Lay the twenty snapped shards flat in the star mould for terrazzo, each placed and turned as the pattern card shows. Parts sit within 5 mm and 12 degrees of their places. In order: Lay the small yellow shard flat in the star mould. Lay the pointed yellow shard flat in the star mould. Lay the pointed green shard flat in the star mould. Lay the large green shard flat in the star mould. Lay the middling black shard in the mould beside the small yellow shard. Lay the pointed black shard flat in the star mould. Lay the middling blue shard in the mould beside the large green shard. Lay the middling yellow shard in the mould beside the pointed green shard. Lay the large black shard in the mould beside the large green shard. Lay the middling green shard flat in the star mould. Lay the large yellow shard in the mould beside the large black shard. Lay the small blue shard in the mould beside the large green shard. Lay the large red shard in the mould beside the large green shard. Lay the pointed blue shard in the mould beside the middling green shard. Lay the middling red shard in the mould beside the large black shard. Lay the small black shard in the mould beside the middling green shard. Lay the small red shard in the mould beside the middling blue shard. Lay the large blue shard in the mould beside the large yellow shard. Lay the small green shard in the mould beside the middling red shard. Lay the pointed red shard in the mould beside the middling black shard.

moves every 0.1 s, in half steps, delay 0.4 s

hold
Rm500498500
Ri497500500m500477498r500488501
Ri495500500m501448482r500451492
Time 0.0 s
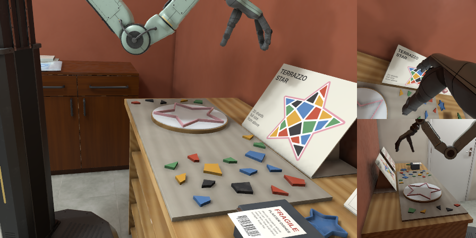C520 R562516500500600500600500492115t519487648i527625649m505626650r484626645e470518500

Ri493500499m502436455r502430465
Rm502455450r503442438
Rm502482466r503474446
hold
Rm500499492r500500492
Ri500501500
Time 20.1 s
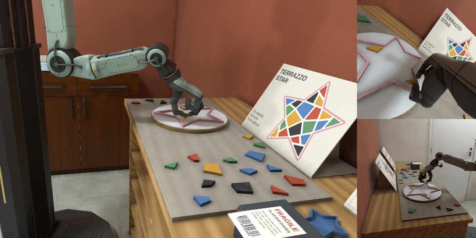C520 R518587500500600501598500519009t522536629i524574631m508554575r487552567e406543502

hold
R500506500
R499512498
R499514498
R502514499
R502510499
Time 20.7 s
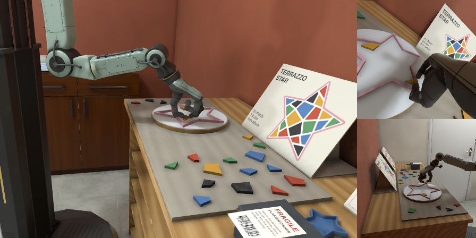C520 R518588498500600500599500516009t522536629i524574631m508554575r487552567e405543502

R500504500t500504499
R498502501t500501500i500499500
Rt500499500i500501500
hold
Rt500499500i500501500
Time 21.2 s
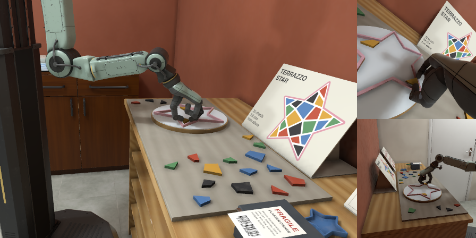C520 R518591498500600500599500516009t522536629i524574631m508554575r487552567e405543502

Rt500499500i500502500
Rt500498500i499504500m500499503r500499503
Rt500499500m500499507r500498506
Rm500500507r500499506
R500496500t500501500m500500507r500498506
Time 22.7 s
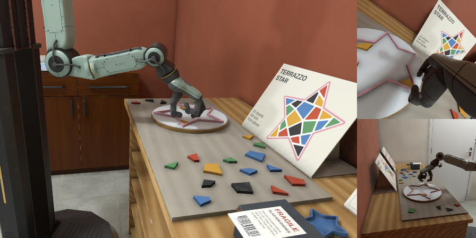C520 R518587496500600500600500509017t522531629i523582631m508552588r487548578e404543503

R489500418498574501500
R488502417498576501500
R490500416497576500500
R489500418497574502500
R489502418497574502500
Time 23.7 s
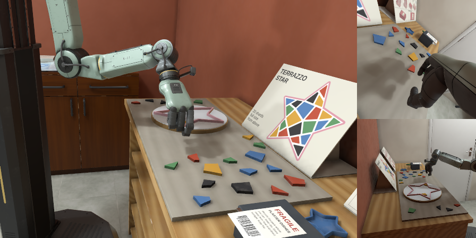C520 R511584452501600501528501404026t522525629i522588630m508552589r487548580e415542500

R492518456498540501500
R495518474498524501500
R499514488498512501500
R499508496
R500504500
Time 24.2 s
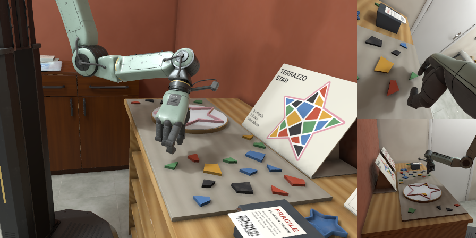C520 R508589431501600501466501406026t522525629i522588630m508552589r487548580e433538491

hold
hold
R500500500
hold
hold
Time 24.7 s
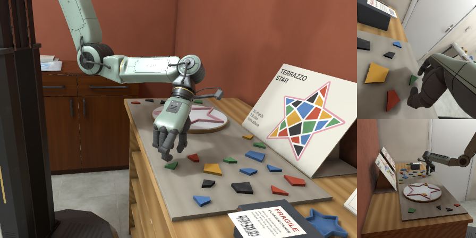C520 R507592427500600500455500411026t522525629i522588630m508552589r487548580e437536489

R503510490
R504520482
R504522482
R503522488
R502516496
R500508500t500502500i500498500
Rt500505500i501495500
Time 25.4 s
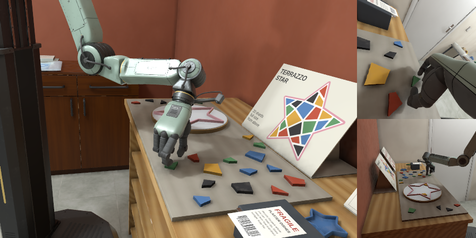C520 R507595425500600500455500411026t522525629i522588630m508552589r487548580e438536488

R500502500
Rt500504500i501495500
Ri500495500
Rt500498499i500499499
Rt500501498i500497498m500500497r500500497
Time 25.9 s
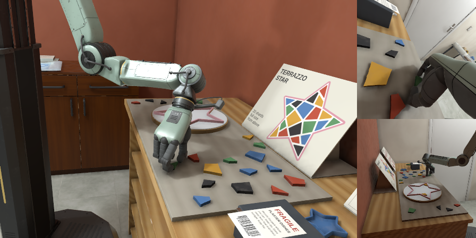C520 R508598424500600500455500411021t522528629i523584630m508552589r487548580e439536487

Rm500499496r500500496
Rt500504499i500496499
Rm500500496r500500497
Rm500500496r500500497
Ri501495499m500500496r500500497
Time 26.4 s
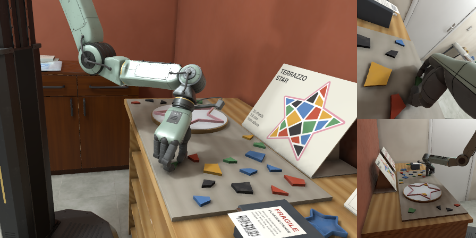C520 R508598424500600500455500411019t522529628i523581630m508552588r487548578e439536487

Rm500500496r500501497
R500498500m500500496r500501497
R500492500
R500484500t500503499m500501497r500501497
R500474503500498500500
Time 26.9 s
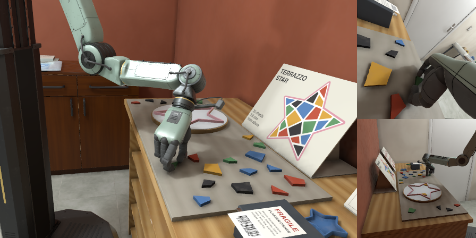C520 R508598424500600500455500411018t522530628i523582630m508552581r487548573e439536487

R502464506500494500500
R505460516500486500500m500501499r500502499
R508460531501474502500
R512466550501456502500
R517474567500440500500
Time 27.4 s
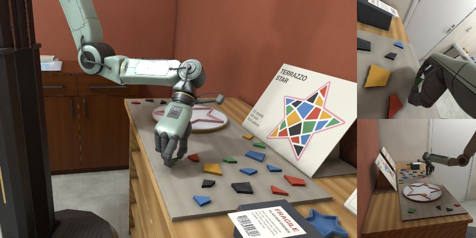C520 R508593424500600500456500410019t522530629i523582631m508553577r487550568e438536488

R520486577500432500500
R522496583500426500500
R522500583502424499500
R523502585502424499500
R523502585502424499500
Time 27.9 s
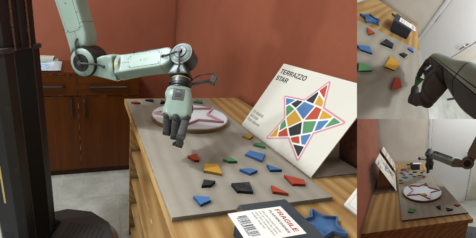C520 R511585435500600500487500401019t522530629i523582631m508554576r487552568e430539493

R523502585502424499500
R523500585503424498500
R524500587503424498500
R523502585502424499500
R523502585502424499500
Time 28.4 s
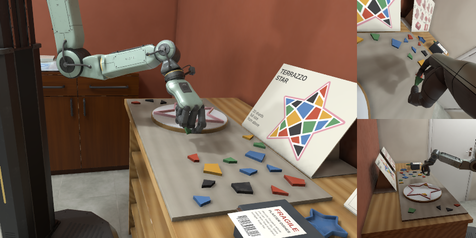C520 R518584458499600499555500417019t522530629i523582631m508554576r487552568e415543500

R523500585504424499500
R525500584504424499500
R525500584503424500500
R524500587503424500500
R524500587504424499500
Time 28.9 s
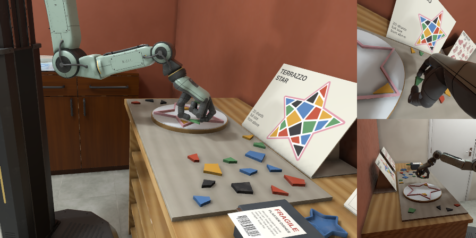C520 R525584484499600498598500482019t522530629i523582631m508554576r487552568e411543501

R523502585503424500500
R523500585504424502500
R526500585504424502500
R526502585503424500500
R523504585503424500500
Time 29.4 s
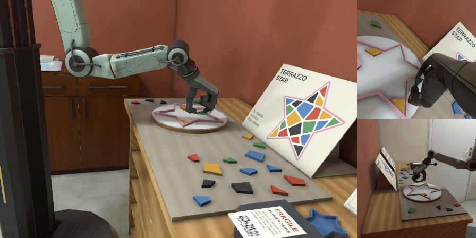C520 R532584507500600498586501552019t522530629i523582631m508554576r487552568e423541500

R522506581503428500500
R520508575501434502500
R517508560501446502500
R512506546503460500500
R506506528503474500500
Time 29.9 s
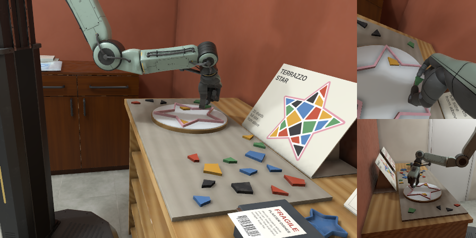C520 R539585530501600499530501596019t522530629i523582631m508554576r487552568e446534501

R504506512501488502500
R501504504
R501502502500500500500
hold
R500500500
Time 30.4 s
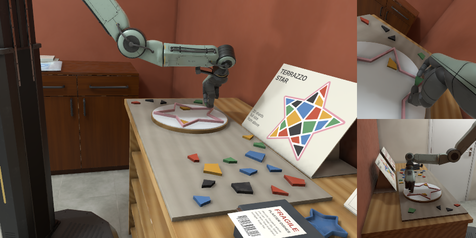C520 R542587543500600500490500599019t522530629i523582631m508554576r487552568e465523507

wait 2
R499504498
R497510500500502500500
R498514501
R500514500
R500510500
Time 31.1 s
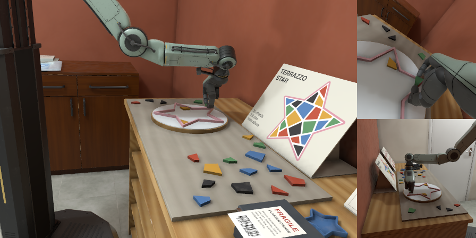C520 R543588543500600500489500599019t522530629i523582631m508554576r487552568e466522507

Rt500502499i500496498
R500502500t500501500i500499500
Rt500499500i500501500
hold
Rt500499500i500502500
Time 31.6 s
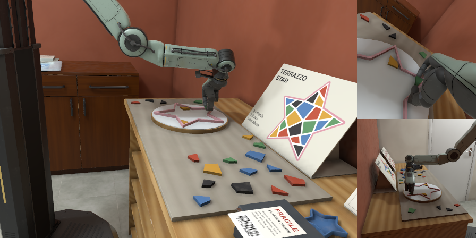C520 R542591543500600500490500600019t522530629i523582631m508554576r487552568e466522507

Rt500498500
Rt500498500i500503500
hold
Ri500502500
R500496500
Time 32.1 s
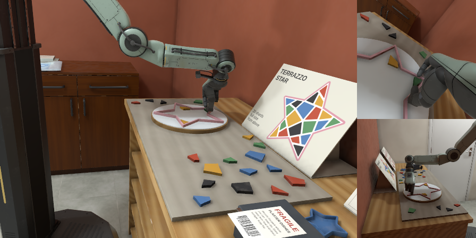C520 R542591543500600500490500600020t522529629i523583631m508554576r487552568e466522507

R500492500
R498486501m500499505r500498504
R498480507500502500500t500498500i499502500m500498508r500497507
R497478522500504500500t500497500m500498509r500497508
R496480538500506500500i499502500m500500507r500499507
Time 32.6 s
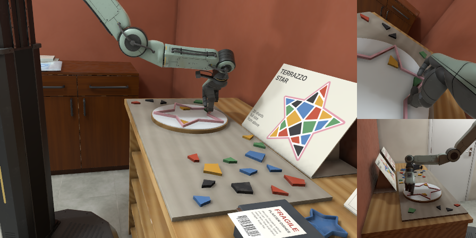C520 R542591543500600500490500600024t522527629i523586630m508554576r487552568e466522507

R494482562500510500500t500499500i500501500m500501505r500500505
R490488584500512500500m500501503r500500503
R489498600500516500500m500500502
R488508606502518499500
R488514606502516499500
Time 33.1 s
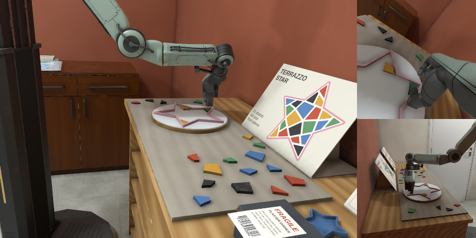C520 R542586548500600500493500600026t522524629i522588630m508551586r487549576e464523509

R490518597502514499500
R493520578502512499500
R493520558502510499500
R496518535502506499500
R499514516502504499500
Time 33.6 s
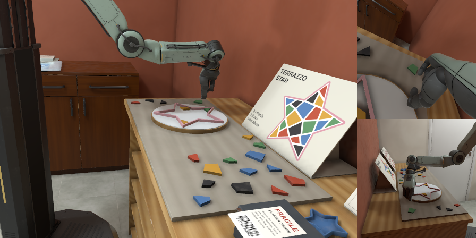C520 R539586575500600499507501600027t522524629i522588631m508552589r487549579e460524520

R501508504
R500504500
hold
hold
hold
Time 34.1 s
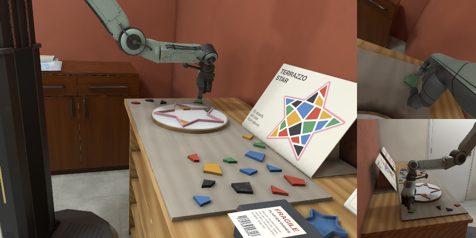C520 R538591589500600499515501599027t522524629i522588631m508552589r487549579e460523526

R494510509
R490520517
R491524514
R494520509
R498516504
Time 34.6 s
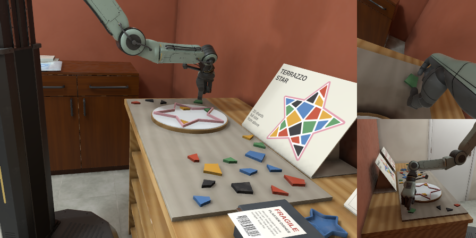C520 R538592589500600500515500599027t522524629i522588631m508552589r487549579e460523526

R500510500t500502500i500498500
R500504500t500505500i501495500
Rt500505500
Rt500504500i501495500
Rt500501500i500495500
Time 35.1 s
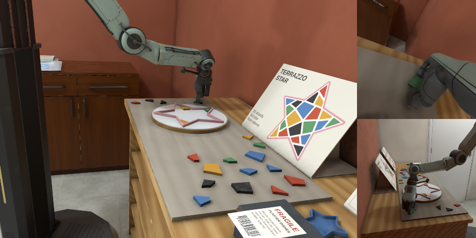C520 R537598592500600500515500599027t522524629i522588631m508552589r487549579e460522528

Rt500500499i500498499
Rt500502498i500497498m500500497r500500497
Rt500504498m500500496r500500496
Rt501505499i501495499
R500492500t500504499m500500496r500500497
R500484500m500500496r500500497
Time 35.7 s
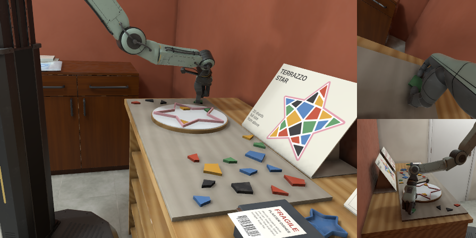C520 R537598592500600500515500599021t522527629i523582631m508552589r487549579e460522528

R500472497500502500500m500500496r500500497
R501464494500506500500m500500496r500501497
R501460484500514500500m500500496r500501497
R497460470500526500500
R497466452500542500500m500501497r500501497
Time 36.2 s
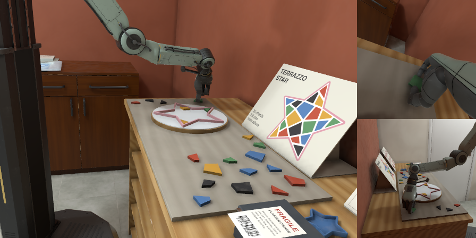C520 R537595592500600500516500599020t522528629i523583631m508552582r487549573e460523527

R498476440500556500500
R498486430500564500500
R497496422498570501500m500501499r500501499
R498500417498574501500
R498502417500576500500
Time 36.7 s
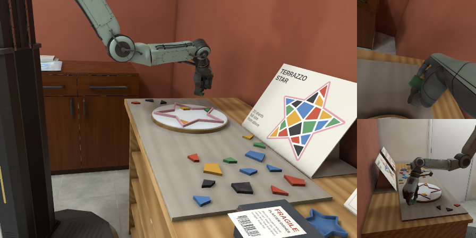C520 R536585584500600500541500591021t522528629i523583631m508553577r487550569e450529522

R499502418499576498500
R498502420497574500500
R498502420497574500500
R499504418497574500500
R499508418497574500500
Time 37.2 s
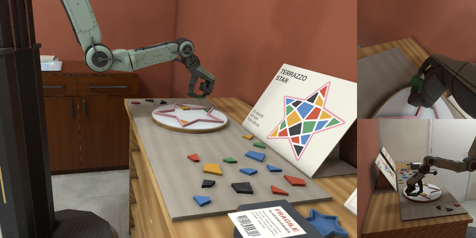C520 R535584562500600501589500545021t522528629i523583631m508554576r487551568e432538514

R499508421497574500500
R497510428498566501500
R500512443497552502500
R500510460496536501500
R500508480497520500500
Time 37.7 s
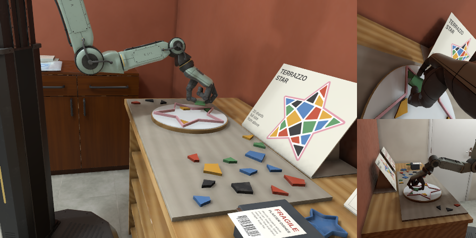C520 R534585540500600501597500476021t522528629i523583631m508554576r487551568e424541511

R501506492498508501500
R500504497
hold
hold
hold
